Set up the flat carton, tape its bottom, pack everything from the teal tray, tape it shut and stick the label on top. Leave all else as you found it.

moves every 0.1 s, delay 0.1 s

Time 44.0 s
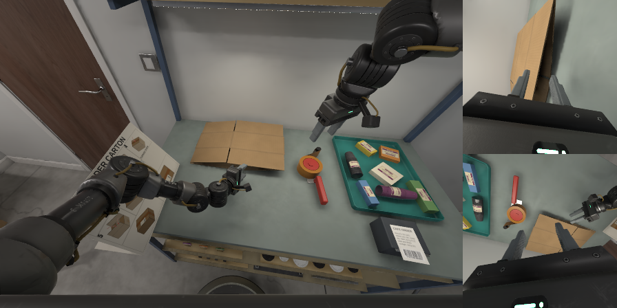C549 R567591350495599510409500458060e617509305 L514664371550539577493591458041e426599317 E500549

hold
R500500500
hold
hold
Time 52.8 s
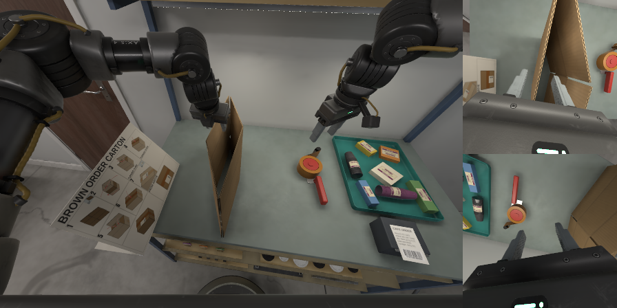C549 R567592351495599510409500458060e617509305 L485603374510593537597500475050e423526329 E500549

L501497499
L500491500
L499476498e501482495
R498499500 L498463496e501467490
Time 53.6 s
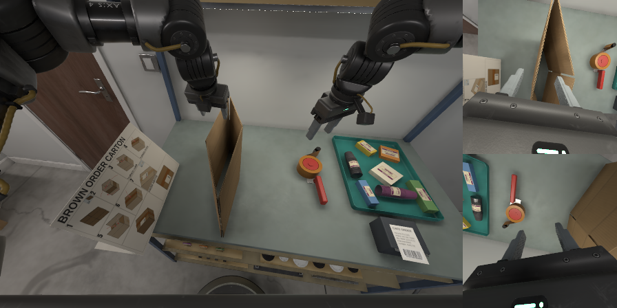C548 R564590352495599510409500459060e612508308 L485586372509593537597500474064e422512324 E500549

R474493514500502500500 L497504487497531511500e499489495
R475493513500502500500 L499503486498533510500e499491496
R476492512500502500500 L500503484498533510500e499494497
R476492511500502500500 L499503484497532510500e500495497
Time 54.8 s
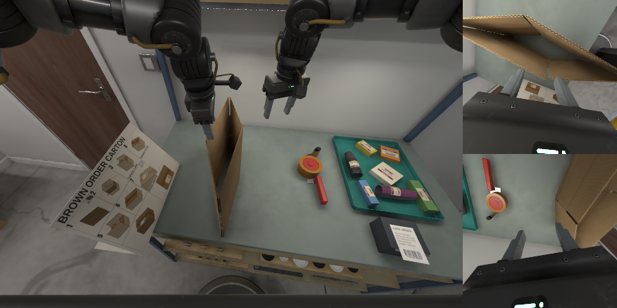C549 R533584368497600509405500469060e580505320 L483588354508599513493514401061e423502320 E500549

R475505513500502500500 L498503485496533504500
R475507513500503500500 L498503485496533503500
R476507512 L498503485496534503500
R475507512501502500500 L498503485496534502500e505493497
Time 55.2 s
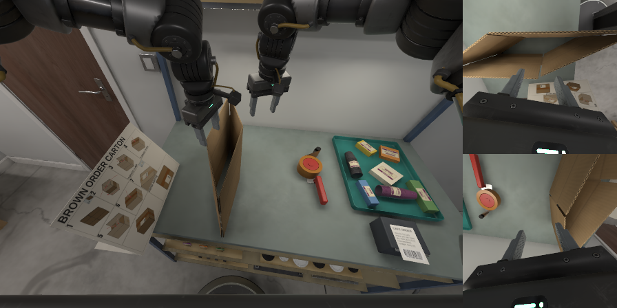C549 R522586374497600509404500472060e567508323 L483589348507600504448507415061e424501319 E500549

R476508512501502500500 L499503484496534502500
R476508512500503501500 L499503484495534501500
R476508512500503501500 L499503484495533500500
R477507512501502500500 L498502486495531499500
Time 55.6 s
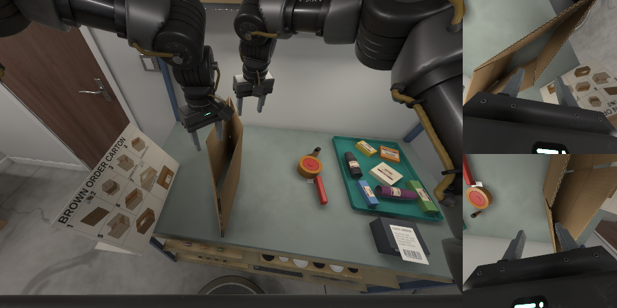C549 R512590379497600510403500475060e554513325 L482591342504600496414501450061e426499318 E500549

R485505508 L499502491497520500500
L499501496498508500500
hold
L502499499500500500500
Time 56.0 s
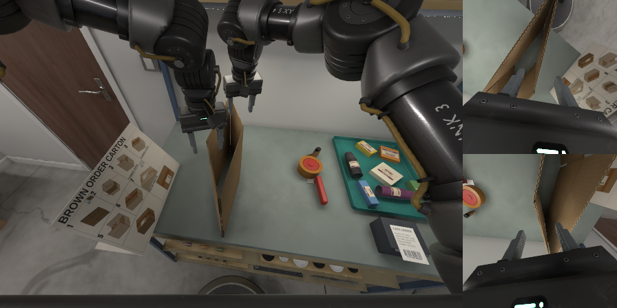C549 R506592382498599510403500477060e545516324 L482592338502599490403500477061e428498317 E500549

hold
R499508500500500500492 L499507501500500500491
R497521501 L497522502
R497531502500500500475 L497531502500500500469
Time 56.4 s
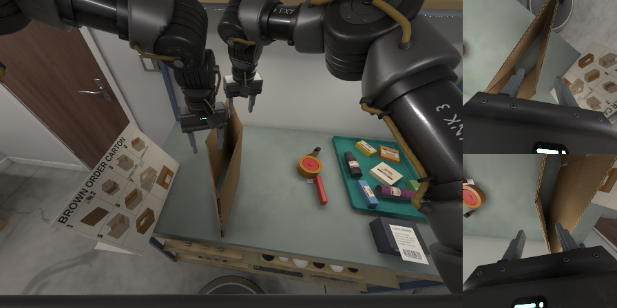C549 R506593382497599511403500477055e545517325 L482593338502599490403500477061e427499318 E500549

R499532502e501516505 L499532502e503517510
R501525501500500500461 L500524501500500500462
R501514499 L501514499
R500505498 L500506498
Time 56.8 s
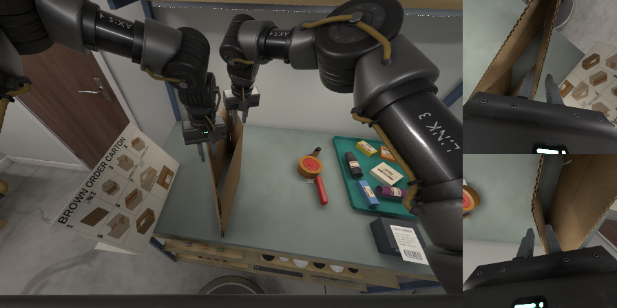C549 R506605382498599510403500477016e546523326 L481604338502599489403500477016e428506321 E500549

hold
R504500499500496500500 L497501499501496500500
R513499500500490500500 L495499500500489500500
R521497500500484500500 L493498501500483500500
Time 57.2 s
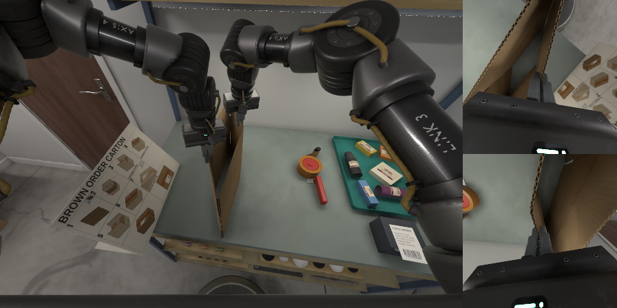C549 R506606382497599510403500475003e546524328 L481606338503599490403500476003e428507323 E500549

R524497500500482500500 L494498500500482500500
R524498500500482500500 L494498499500482501500
R523499499500482500500 L493499498500481501500
R522499500500483500500 L493500498500481500500
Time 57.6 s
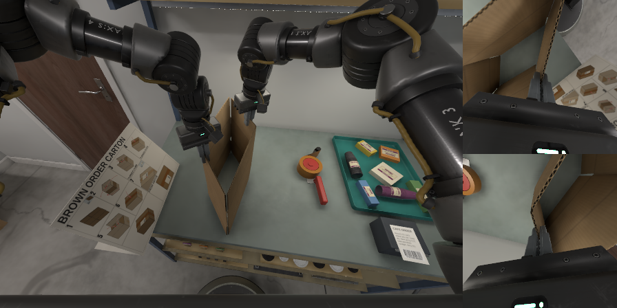C549 R515605382495599509412500452003e557521328 L478605338505599491412500453003e422508322 E500549

R521499500500483499500 L493500498500482500500
R521500501500482499500 L493500498500482500500
R521501501500482499500e513493497 L494500498500482500500e491500498
R521501501500482499500e513496498 L495501498500482501500
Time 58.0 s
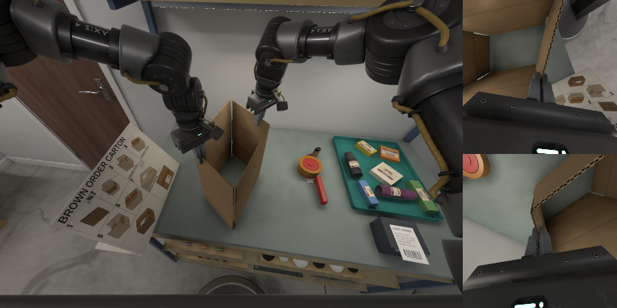C549 R524605382492599508427500432003e565519327 L475605337508599493427500432003e417510322 E500549

R520501501500483499500e513500499 L496501497500482501500
R516502500500486499500e511503500 L497503499496485503500
Re506502500 L501503505490492507500
R502501501 L504504509485498511500
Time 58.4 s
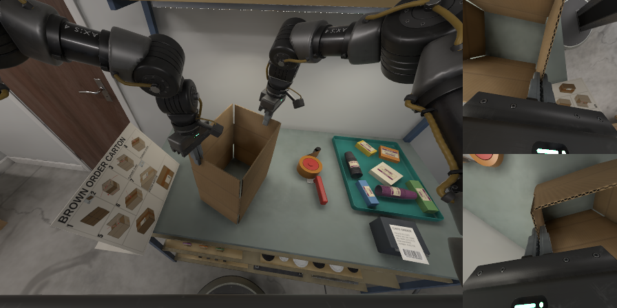C548 R532606383491599506445500416003e570519327 L474605337508599493445499417003e414510322 E500549

L506505510483499512500
L506505510484499512500
L506506509484500511500
L507507510489500508511
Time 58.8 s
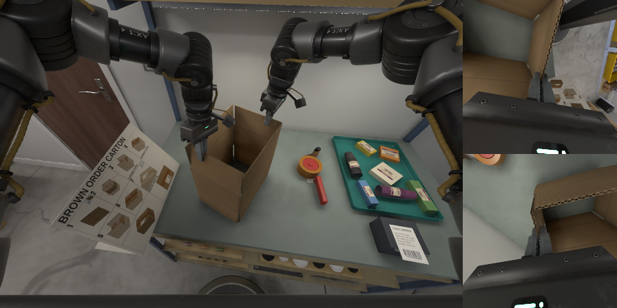C549 R532606383491599506446500416003e571519327 L476606341495595471448472419003e433513325 E500549

L509509512497500504500
R499502499503500497500 L511512518505500499531
R496502494509499493500 L513515524511500494500
R493502491514499490500 L515518526515500491514
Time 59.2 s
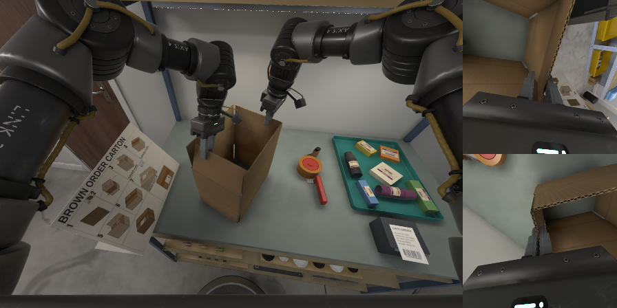C548 R532606383492599508445502416003e570519327 L479609346489592463450463421030e448518326 E500549

R492503490515498489500 L514520524517501490500
R493504490515498490500 L512520520517501490500
R493505490515498490500e485491497 L508520514516500489500
R492506488511498493511 L505519509513500491500
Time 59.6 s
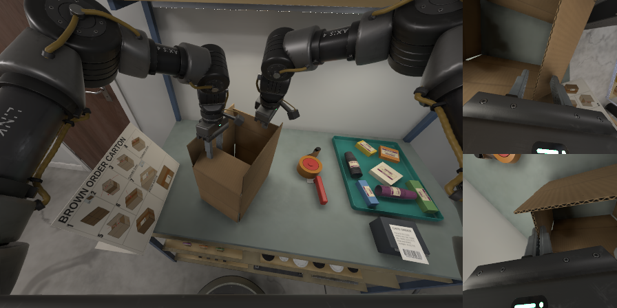C549 R530606380507595529447529420003e570514326 L485616354501599483447486416044e440521328 E500549

R490507486503498498500 L503516504
R487509481495498503531 L502512503
R484513475489498507500 L503507502
R480518469485497510540
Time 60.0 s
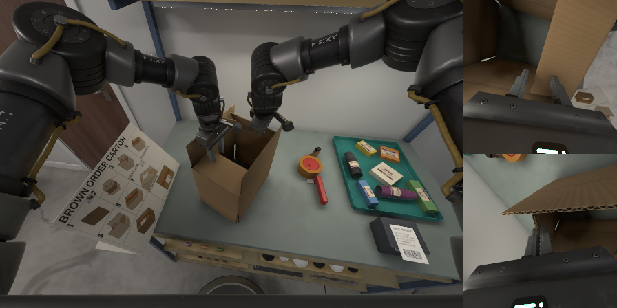C548 R528608375513591539449540424004e566513326 L486621356508599493447499415045e434525330 E500549

R476519467483497511540
R478518471483498511540
R480518474484499510539e509513504
R484518477487500508540
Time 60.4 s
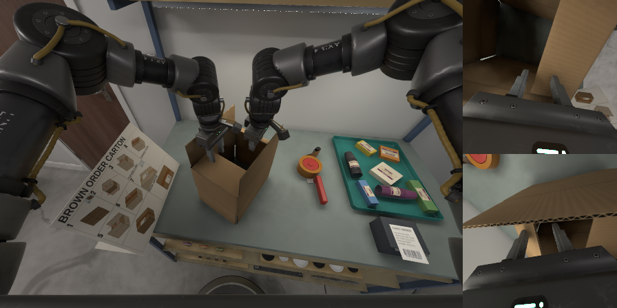C548 R520614363501598521447518417057e569518327 L486622356508599493447498415045e433525330 E500549

R487516481490500507532
R490515485492500505524
R494512491
R497509495 L502503502501501499500
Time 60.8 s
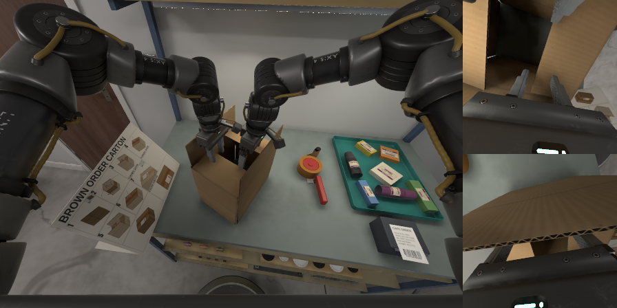C548 R515620355492599507446502416110e571523329 L486622357508599494447499415044e433525330 E500549

R498507497 L502503502
hold
hold
hold
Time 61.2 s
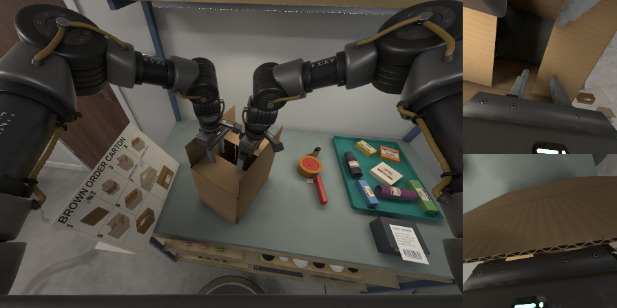C549 R514622354492599506446501416110e570524329 L486622357508599494447499415044e433525329 E500549

L502480498499497495493
L504459496498493490486e473479493
L503447497497489488500e467474490
R499503499 L501447499496487488492
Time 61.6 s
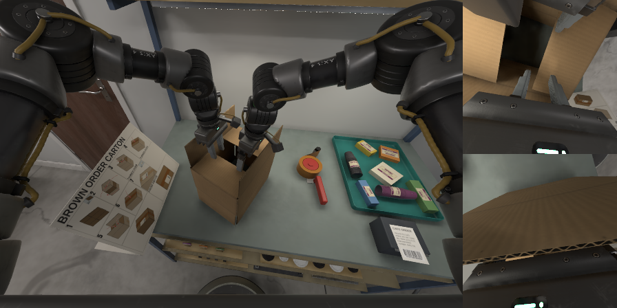C549 R513622354491599506446501416110e570524329 L487615356515599494451502413030e427521328 E500549

L497449505496487488500
L491453512496487488492
L482465522496486488500
L474479531496486489494
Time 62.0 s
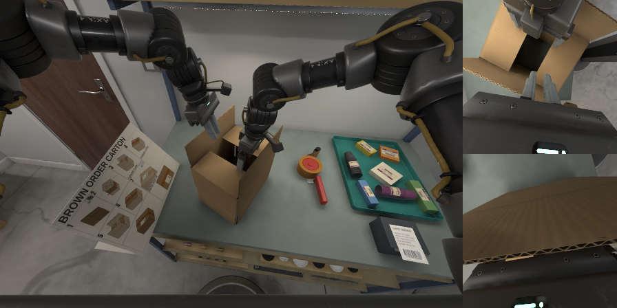C549 R513622354491599506446501416110e570524329 L486594358532594493468504405014e414515324 E500549

L472499536496486489500
L477514536497486488494
L491531528497486488500
L505538519497487489500
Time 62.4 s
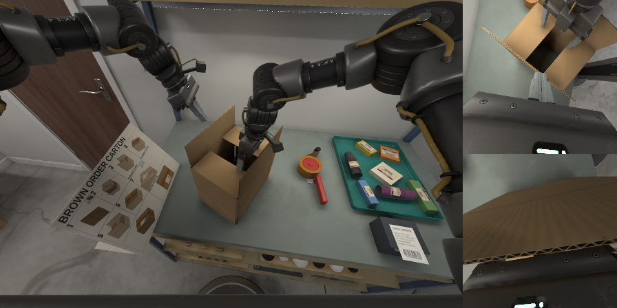C549 R514622354491599506446500416110e570524329 L476591371549587496488502401000e403521323 E500549

L514528505498492493500e495526504
L519510493e501508502
L525502484
L529506480
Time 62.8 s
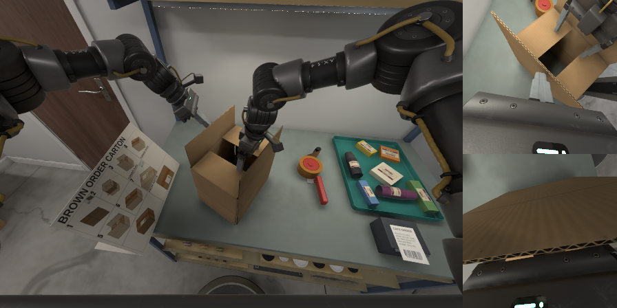C549 R514622354492599506446500416110e571524329 L481602373557582500501500400000e401532325 E500549

L529514480500500500500
L527522482
L521528486
L515531490
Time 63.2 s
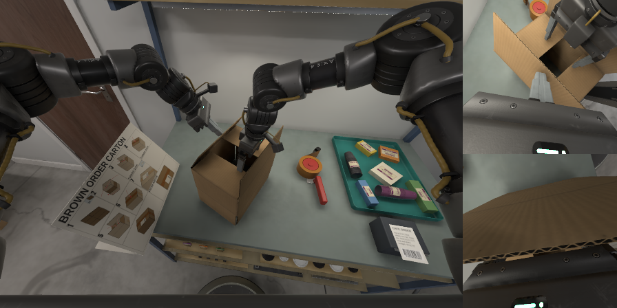C548 R514623354492599506446500416110e570525329 L490605367558582501501501400000e403536327 E500549

L507530495
L502528498
L498527500
L497524501
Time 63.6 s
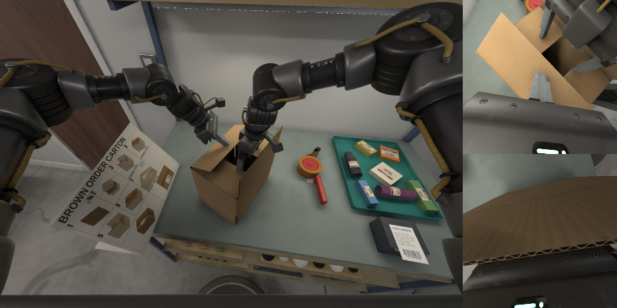C548 R513623354491599506446500416110e570525329 L495615364558581501501500400000e405543328 E500549

L496517502e502505501
hold
hold
hold
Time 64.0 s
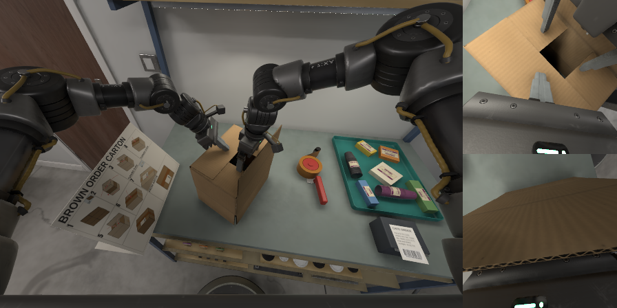C548 R513623354491599506446500416110e570525329 L495621364558581501500500400000e405545328 E500549

R498481498503502504500 L498505501
R496460495506504508500
R496446497507503511500
R499448498507501511500e531472484
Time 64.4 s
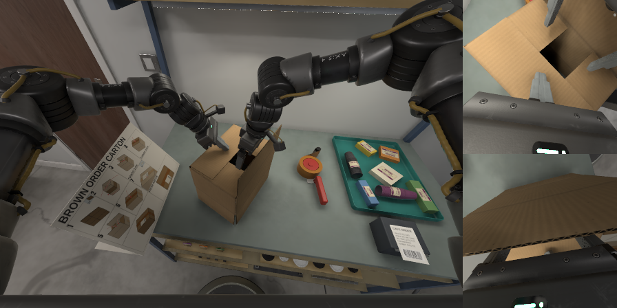C549 R513615352486598510444501417110e576520327 L495621364558581501500500400000e406545328 E500549

R502450497507500511500e535473481
R507454491507500511500e539478479
R516464481507500511500
R523478472507500511500
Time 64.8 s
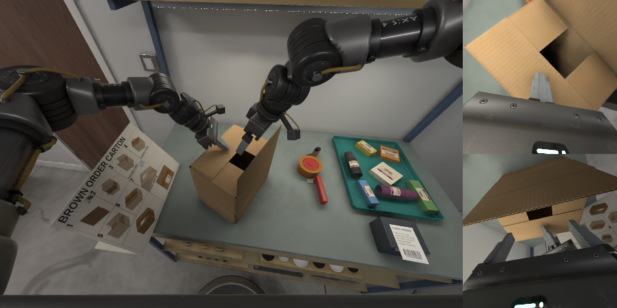C549 R514592349469593522443500418110e595508317 L495620364558581501501501400000e406545328 E500549

R527497468506500511500
R526512470507500511500
R515530481507500510500 L499505500
R503539494506500510500
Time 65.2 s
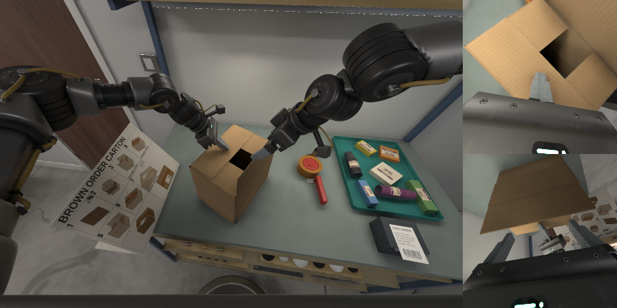C548 R523591338457585530443500418110e611513312 L494620365558581501501501400000e405545328 E500549

R491529506503499506500e506533508
R484513512
R475504517
R471508519500500500500
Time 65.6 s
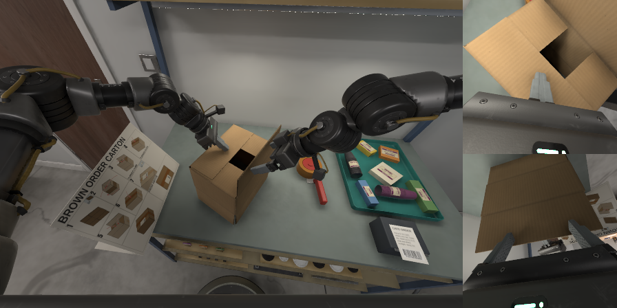C549 R521602338449579535444500417110e615526314 L494621364558582501501500400000e405545328 E500549

R472516519
R476523518
R483527513
R490529508e489521509
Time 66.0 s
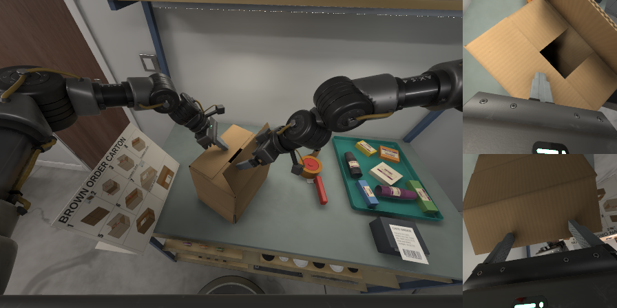C548 R511607345449579535444500417110e605531321 L494621365558582501501501400000e405545328 E500549

R497528503e493520506
R501525500e498516503
R504523498
R505520497 L499504500499500501524
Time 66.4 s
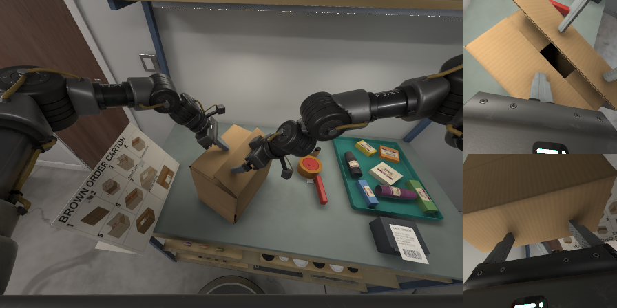C548 R508615347448578536444500417110e602538324 L495620365558581501501501400000e405545328 E500549

R505514498 L502495500
L506487499500500501540
L514487493500500501532
L521493486500500501528
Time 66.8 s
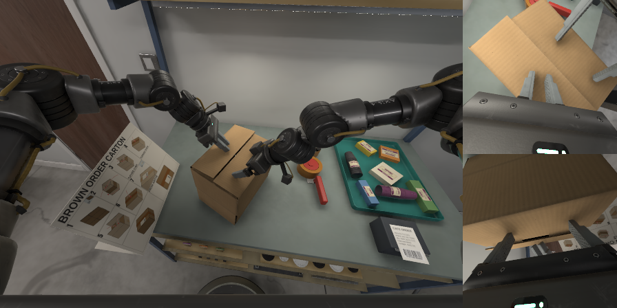C549 R509620346449578535444500417110e604542323 L496618364558581501501500400028e406543328 E500549

L522500485
L519506488
L511514494
L505518498
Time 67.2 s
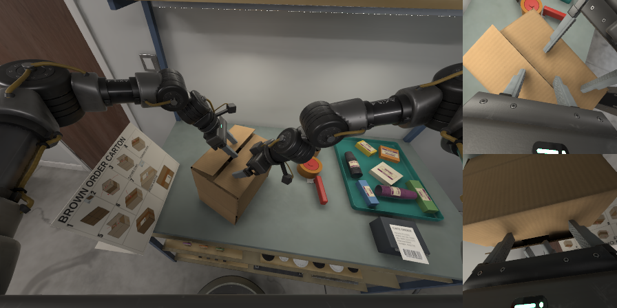C548 R509620346449578535444500417110e603541324 L503616359557582501501501400057e410543330 E500549

L500515500
hold
hold
hold
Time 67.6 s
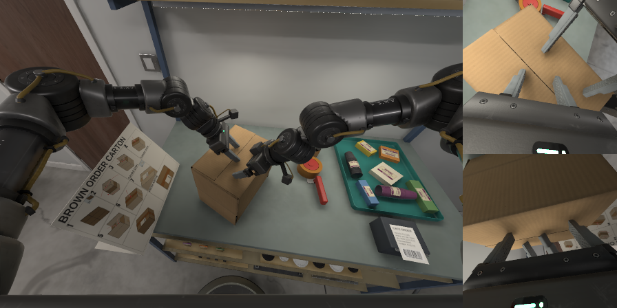C548 R509620346449579535444500417110e603542324 L505620358558582501501501400056e411546330 E500549

R523497503502489493494
R547494506504478486487
R563495508504472483500e535477477
R565499508503471484486e532480477
